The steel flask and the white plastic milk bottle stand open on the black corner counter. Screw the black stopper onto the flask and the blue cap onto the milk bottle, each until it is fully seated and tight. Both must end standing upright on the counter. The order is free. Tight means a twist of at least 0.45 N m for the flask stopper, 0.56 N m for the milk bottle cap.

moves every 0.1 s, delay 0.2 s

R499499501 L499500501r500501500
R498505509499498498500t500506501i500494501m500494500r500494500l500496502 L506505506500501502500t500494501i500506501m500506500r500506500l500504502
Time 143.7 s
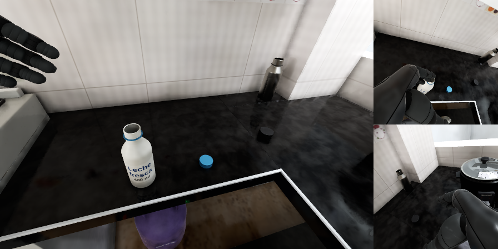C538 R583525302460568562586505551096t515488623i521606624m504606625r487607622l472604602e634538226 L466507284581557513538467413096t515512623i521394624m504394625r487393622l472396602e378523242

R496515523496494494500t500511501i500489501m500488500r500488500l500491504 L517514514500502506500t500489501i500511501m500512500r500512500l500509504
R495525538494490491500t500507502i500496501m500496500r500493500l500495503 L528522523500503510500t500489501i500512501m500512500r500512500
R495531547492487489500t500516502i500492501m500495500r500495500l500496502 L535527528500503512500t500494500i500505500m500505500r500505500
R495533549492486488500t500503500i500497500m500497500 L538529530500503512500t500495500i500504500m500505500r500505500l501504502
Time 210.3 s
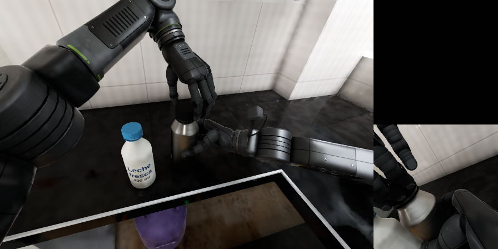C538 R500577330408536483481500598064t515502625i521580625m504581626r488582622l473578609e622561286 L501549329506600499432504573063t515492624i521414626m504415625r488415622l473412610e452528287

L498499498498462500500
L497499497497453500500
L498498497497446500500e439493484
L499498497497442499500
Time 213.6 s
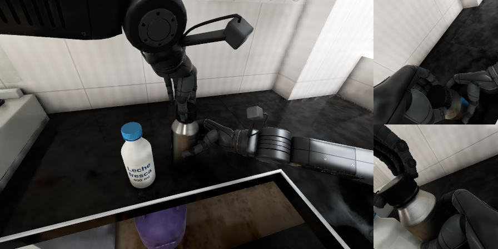C538 R500577330408536483481500598064t515502625i521580625m504581626r487581621l473578609e621561286 L501549328505600499461501408041t515479624i522422625m504423625r488429622l472427610e419501266

L500499498504556499500
L501499498503549499500
L500499498503540498500e512530520
L500498498502532499500
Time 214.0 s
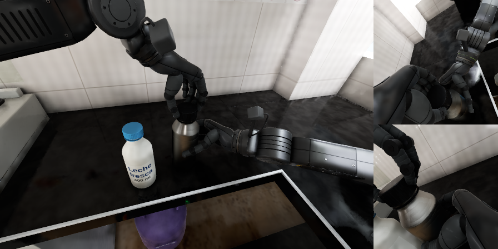C538 R501577330408536483482499598064t514501625i521580625m504581626r487582621l473578609e622561286 L501549328505600499409504458041t515479624i522422625m504423625r488429622l472427610e415522277

Rt504531498 L500498498502529499500
L501499498502529499500
L501499498502529499500
L501499497502524499500e523504509
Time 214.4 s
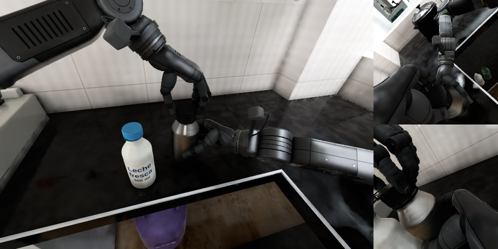C538 R501577330408536483482499598064t515501625i521579625m504580625r487581621l473578609e622561286 L501549328505600499400505501041t517479624i522422625m504423625r488429622l472427610e422528283

L501499496501518499500
L501499496501513500500t494472491i499519496m501509497
L501499496500511500500t492472491
R499499499500500500500 L499499498500498500500
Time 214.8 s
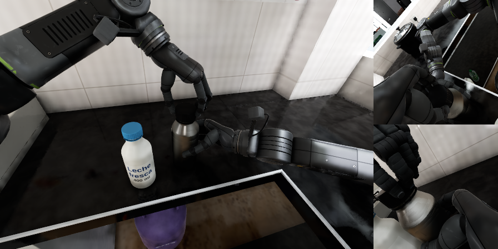C538 R501577330408536484482499598064t514501625i521579625m504580625r487581621l473578609e622561285 L501549328506600500404506529040t523479624i521422625m503425625r488429622l472427610e428529285

Lt490472491m502509497
hold
R498498498
Lt492472491i501519496
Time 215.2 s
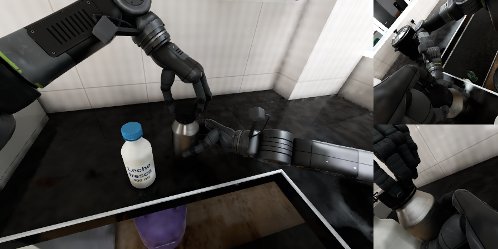C538 R501577330408536485483499599064t515501625i521579625m504580625r487581621l473578609e622562285 L500549329506600500404506528040t520479624i520422625m503424625r488429622l472427610e428529285

L500499498500503500500
L500500498500508499500t491472491m502511497
L500500498501513499500
L500500498501516499500t490472491
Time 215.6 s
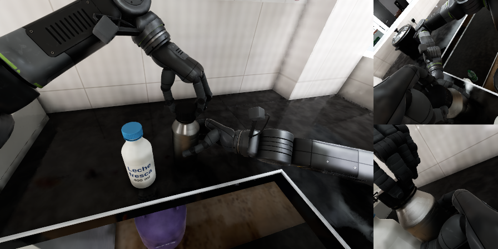C538 R501576330408536485483499599064t515501625i521579625m504580625r487581621l473578609e622562285 L500549329505600500404505529040t520479624i521422625m503424625r488429622l472427610e429529285

L500499497501515500500e518495502
Ri499487498l500497500 L499499497501511500500
L498499497501508500500
Re501498500 L497500498501507500500e509496500
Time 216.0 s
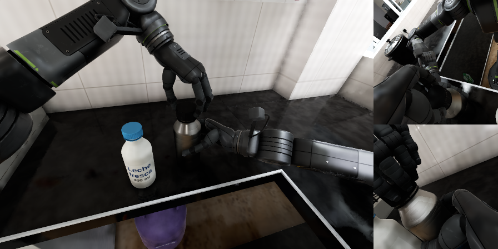C538 R501576330408536485483498599059t515504625i521577625m504579625r487582621l472579609e622562285 L501549329506600500411506545041t514479624i521423625m503423625r488429622l472427610e434529286

L498500498500506501500
L499499498500506501500
L499499497501506501500
hold
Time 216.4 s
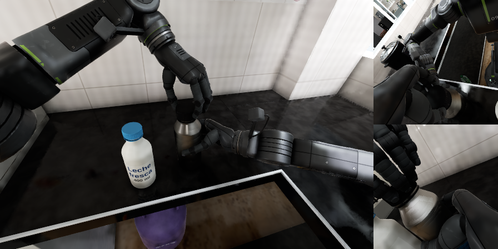C538 R501576330408537486484498599059t516504625i520577625m504579625r487581621l472579609e622562285 L501549329507600499414506551041t514479624i521423625m503423625r488429622l472427610e437528286

Ri500487498r501495500l502495500
L498500497500502501500
hold
R499500498 L498500498
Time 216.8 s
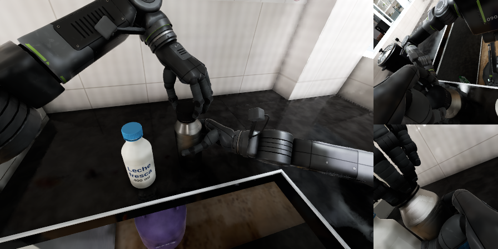C538 R501576330408537486484498599058t516505624i520577625m504579625r488581621l472579609e622562285 L501549329507600500416506554041t514479624i521423625m503423625r488429622l472427610e437528286

L498499498501505501500
L498499497501509501500
L498499497501512501500
Rt500527498r500496500l501496501 L498500497501514501500
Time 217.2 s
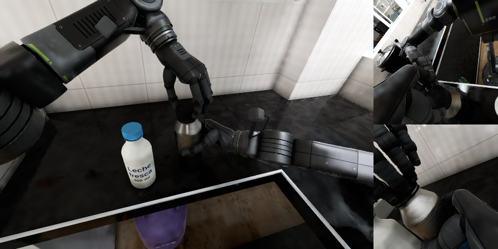C538 R501576330408537486484497599058t516505625i521576625m504579625r488580621l472579609e622562285 L501549329507600499419506558041t514479624i521423625m503423625r488429622l472427610e440528287

L498500497501514501500
Ri500489498 L498500497502514501500
Ri500491499r500495499 L498499498502510501500t498471491i499517497
L498499497501506501500
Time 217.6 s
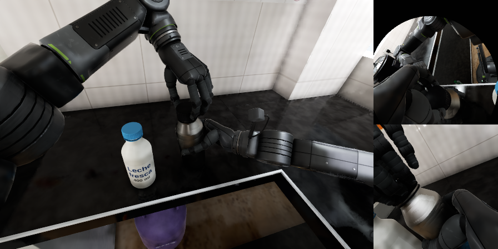C538 R501576330408537486484497599052t515508624i520574625m504576625r488580622l473582609e622562285 L501549329507600499429506570041t513480624i522423625m503423625r488429622l472427610e446528287

hold
Ri500490498
hold
L499499498500500500500
hold
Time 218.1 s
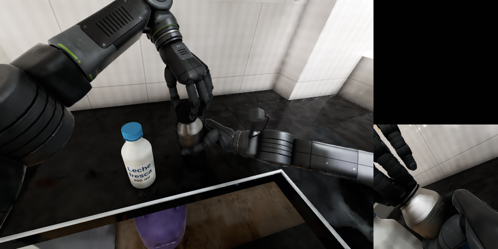C538 R501576330408536486484497599052t515508624i521574625m504576625r488580621l473582609e622562285 L501549329507600499432506573041t515480624i521423625m503424625r488429622l472427610e448528287

hold
hold
Lt497478494i500513498m501509498
Lt499492499i500504500m501503500
Lt500501500i500499500m500499500r500499500l500499500
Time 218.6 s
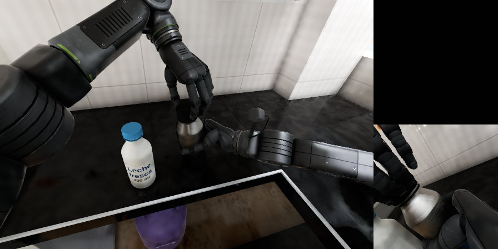C538 R501576330408536485483497599052t515508624i521574625m504576625r488580621l473582609e622562285 L501549329508600499431506572041t515480624i521423625m503424625r488429622l472427610e448528287

Li500499500r500498500l500498500
Lt499501500i500498500m500498500r500497500l500497500
Lt500501500i500497500m500498500r500497500l500497500
Lt500505500i500494500m500494500r500493500l500493500
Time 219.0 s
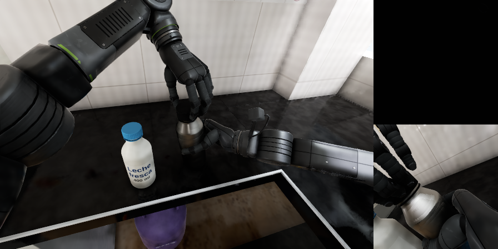C538 R501576330408536484483498598051t515509624i521575625m504576625r488580621l473582609e622562285 L501549329507600499432506573046t514483624i521422625m503422625r488428622l472425610e448528287

Lt501511499i500492500m501492500r500488500l501491500
Lt501509500i500495500m501495500r500489500
Lt500504500i500499500
Ll499497500
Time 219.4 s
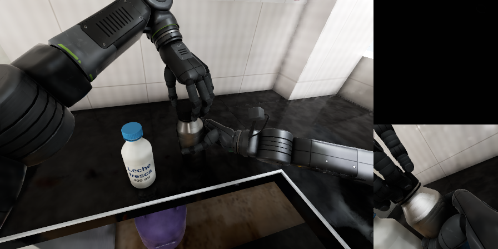C538 R501577330408536484482499598051t516510624i520575625m504576625r488580621l472582609e622561286 L500549329507600499432506573063t515492624i521414625m503415625r488416622l473415610e448528287

hold
Lt500499500
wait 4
L499499497501502501500
hold
Rt499522499i501489499r500495500l501494500
hold
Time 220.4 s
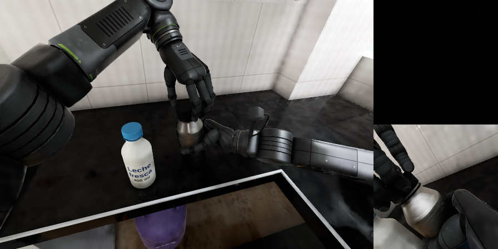C538 R501577330408536484482499598051t517510624i520575625m504576625r488580621l472582609e622561286 L500549328506600499433505574062t515492624i521415625m504415625r488414622l472412610e449528287

hold
L499496499499494499500t500505500i500495500m500495500r500495500l500495498
Rt498522498l501493501 L499493500497489499500t500511500i500489500m500489500r500489500l500490496e491495497
L498490500496484498500t500513500i500487500m500487500r500487500l500490496e485495499
L498489500496482498500l500493497e481496498
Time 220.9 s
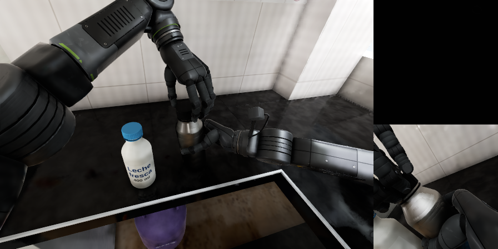C538 R501577330408536484482499598052t516509625i521576625m504576625r487580622l473582609e622561286 L500549329507600499430505571068t515495624i521412625m504412625r488411622l472410609e447527287

Rt498522498l501495500 L498490499496480497500e474499499
L498488499497480497500
L498490497497480497500
L497491495498480496500
